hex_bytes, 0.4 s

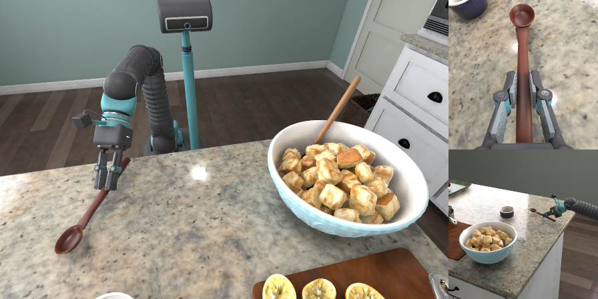R -261 431 361, -6 61 -79, -96 17 21, 16. Camera 1401, 1 67 75, 100 -2 0

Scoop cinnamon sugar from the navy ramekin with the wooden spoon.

A545668419ED6A0CCAFFF
